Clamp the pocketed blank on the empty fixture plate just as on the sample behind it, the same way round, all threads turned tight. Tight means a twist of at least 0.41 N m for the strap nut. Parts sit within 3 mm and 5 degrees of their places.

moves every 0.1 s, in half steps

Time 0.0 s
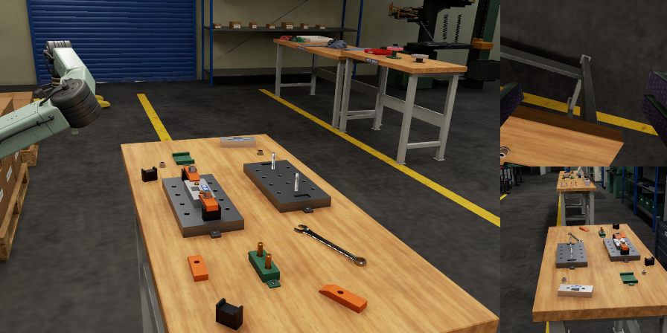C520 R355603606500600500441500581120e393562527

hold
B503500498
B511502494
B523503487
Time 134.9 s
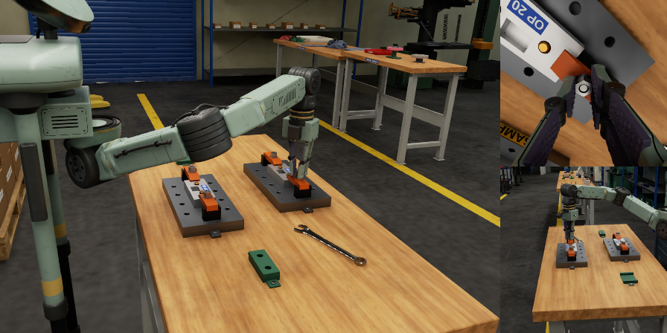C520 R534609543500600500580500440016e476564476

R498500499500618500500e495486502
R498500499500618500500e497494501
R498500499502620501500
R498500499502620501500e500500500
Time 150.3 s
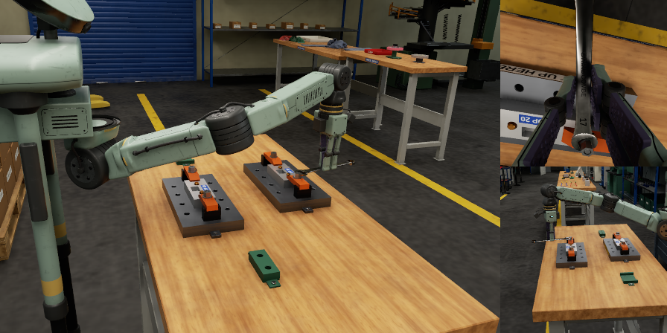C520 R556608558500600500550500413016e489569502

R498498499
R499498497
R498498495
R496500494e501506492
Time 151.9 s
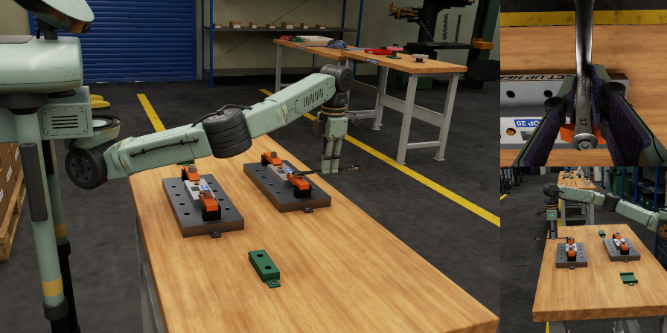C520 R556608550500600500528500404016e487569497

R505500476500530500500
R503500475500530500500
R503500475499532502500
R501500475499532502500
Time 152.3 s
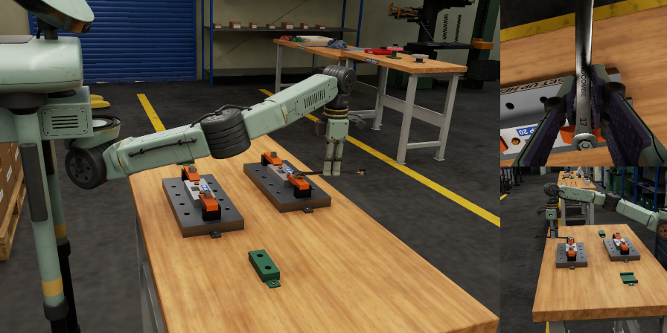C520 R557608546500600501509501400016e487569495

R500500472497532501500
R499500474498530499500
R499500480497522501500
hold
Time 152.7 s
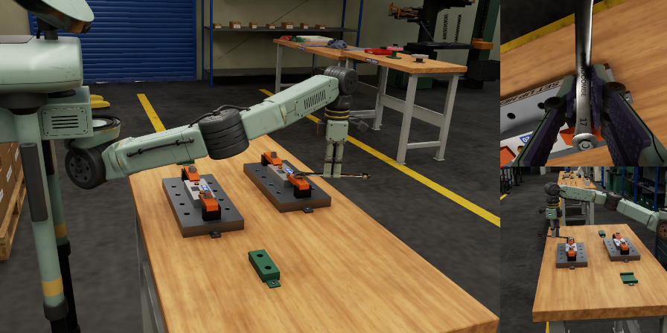C520 R557608543500600501496501400016e486569492

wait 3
R496500499497500501500
R497500503497494501500
R496500505499492502500
R499498504
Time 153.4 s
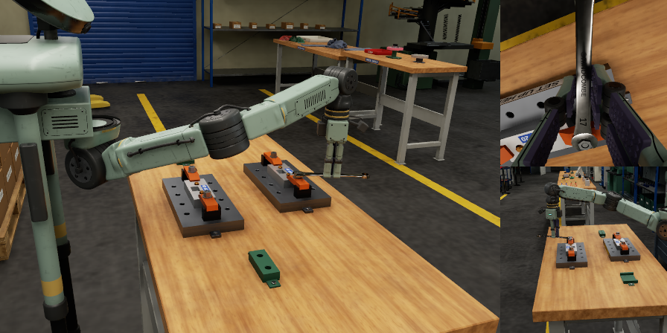C520 R557608543500600500498500400016e486569493

R509498504500498500500
R519494505
R523488507
R518478503500502500500
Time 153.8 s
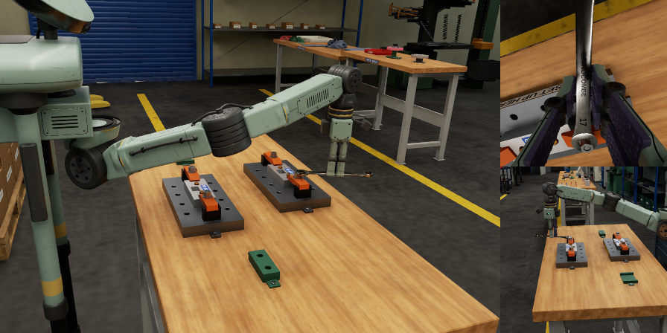C520 R561607545500600500500500400016e487569497

R508460486500510500500
R495450464501518498500
R483462423501532498500
R475484387500546500500
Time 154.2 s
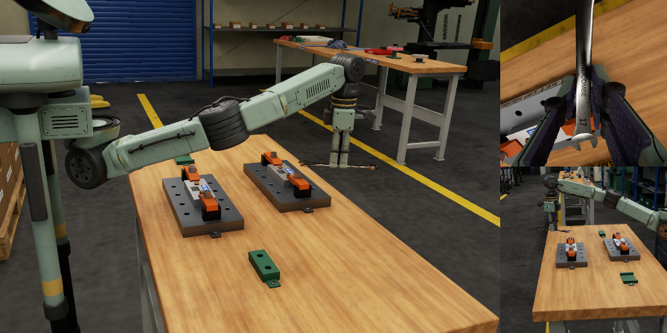C520 R560598537501600500486500401016e485564494

R471504369499548502500
R470518366499544502500
R469528368499542502500
R470534371502542501500
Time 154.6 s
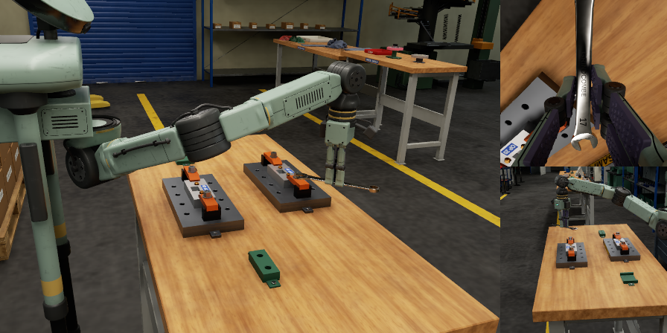C520 R555601513501600500458500409016e475565473

R471546375500544500500
R474560383500548500500
R479578409499542502500
R486588435499534502500e472542455
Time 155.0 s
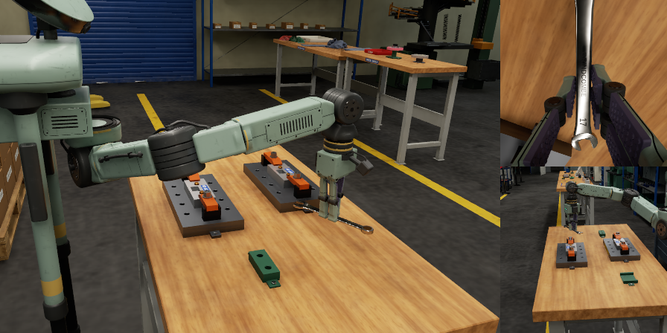C520 R548614486500600500428500430016e464570457

R493574467500522500500e485540471
R497552490500510500500
R498526499
hold
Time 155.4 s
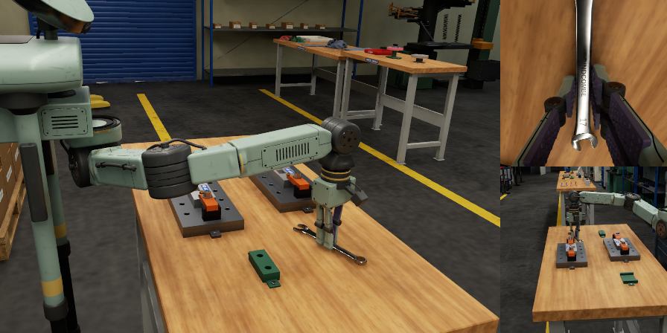C520 R547626482500600500422500438016e462576453

R500498500
hold
R500500500500500500519
hold
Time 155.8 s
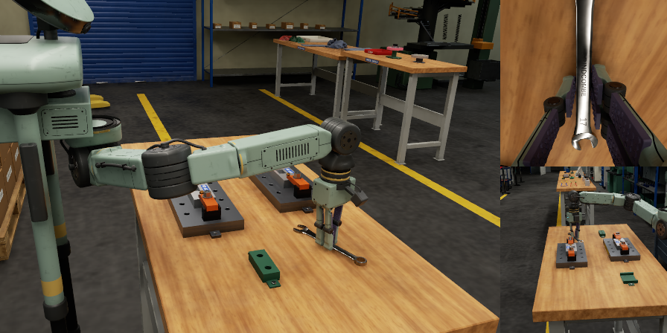C520 R547626482500600500422500438017e462576453

hold
hold
hold
hold
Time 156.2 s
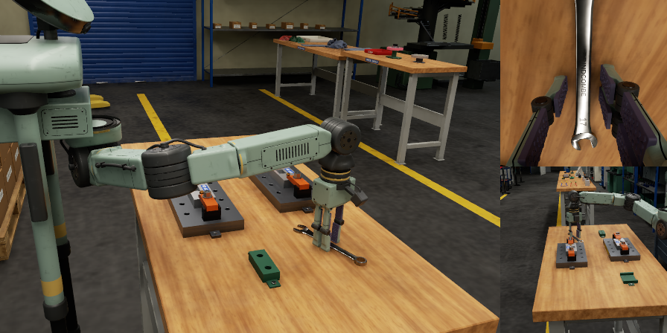C520 R547626481500600500422500438035e462576453

R500496500
R497478501
R490456505
R466436511
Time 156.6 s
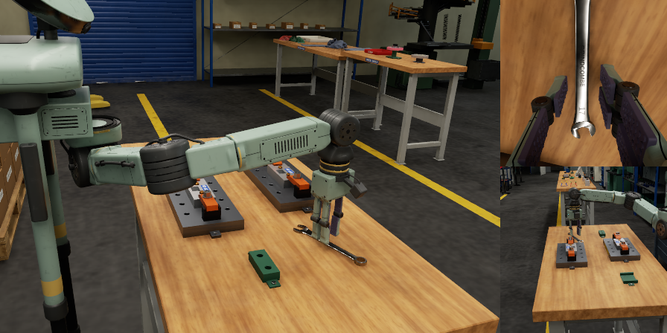C520 R545620482500600500422500438036e462574453

R443424515500500500540
R427420517500500500540
R419422520500500500540
R417426522499500502540
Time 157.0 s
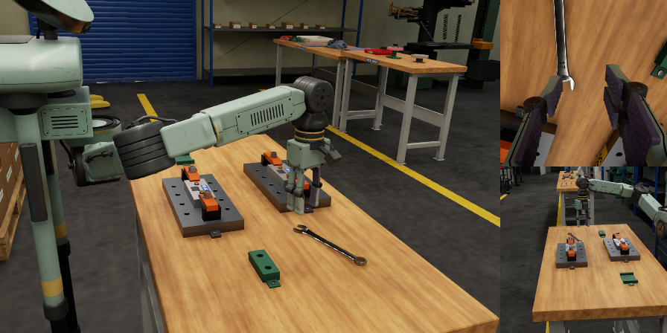C520 R530604486501600500422501438051e452565450

R421434521501500503534
R438450517e469490486
R458466510e485502490
R479484505
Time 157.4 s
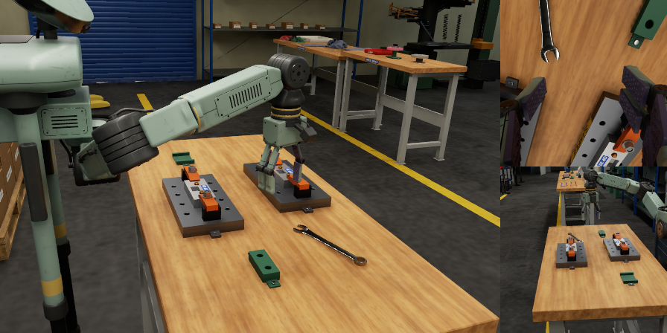C520 R519594489501600500422501438080e444561447

hold
hold
hold
hold
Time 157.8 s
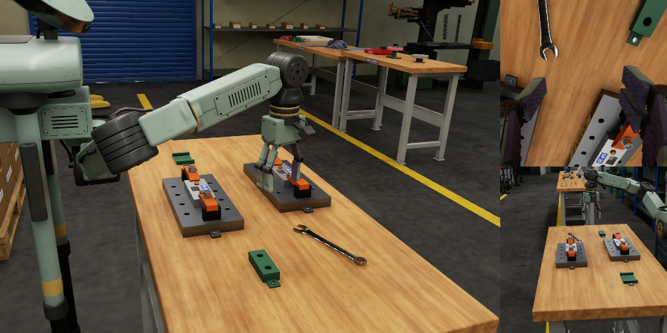C520 R518594489500600500422500438080e444561447

hold
hold
hold
hold
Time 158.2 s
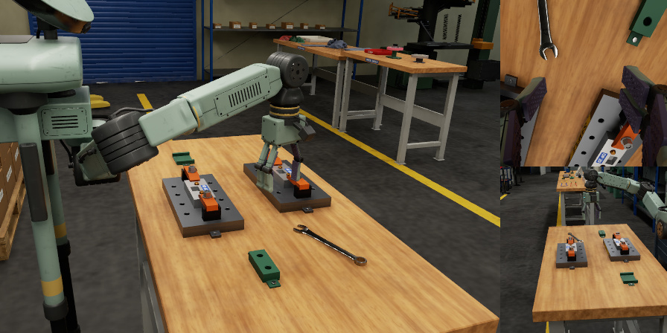C520 R518594489500600500422500438080e444561447

hold
hold
hold
hold
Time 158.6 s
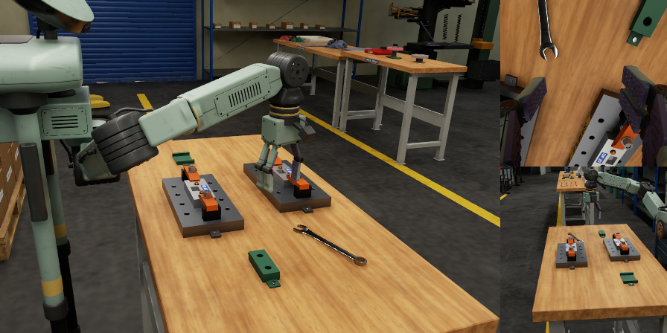C520 R518594489500600500422500438080e444561447

done
